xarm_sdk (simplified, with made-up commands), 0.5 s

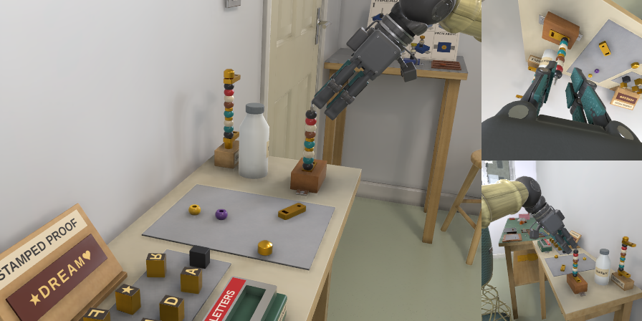R 580 -348 172, 60 14 -79, -22 98 1, 29. Camera 327 519 399, 41 -83 -36, -89 -45 2
arm.set_servo_cartesian([579.7, -347.7, 172.2, 179.4, 37.8, -167.6])
arm.set_gripper_position(219)

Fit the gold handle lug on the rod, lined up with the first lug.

arm.set_servo_cartesian([566.7, -306.7, 151.0, 179.7, 27.0, -151.2])
arm.set_gripper_position(214)
